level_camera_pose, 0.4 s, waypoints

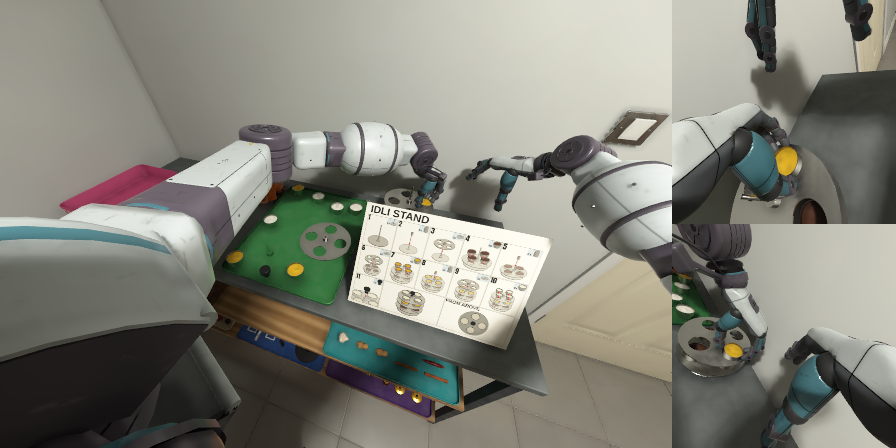R 501 436 626, -6 98 21, -27 -21 94, 119, tips 21 -14 152, 30 130 154, 6 130 154. L 345 531 695, -7 100 1, -81 -5 -58, 50, tips 21 -23 153, 34 -94 155, 8 -93 154. Base. Head 42 43. Camera 630, 0 69 73, 100 0 0
R625609406494598521473479594119t500500500i500500500m500500500 L586633424493600501419495442050t500500500i500500500m500500500 B500500500 E500500

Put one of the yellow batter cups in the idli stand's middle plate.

L586633424493600501419495442070t500513500i500491500m500491500
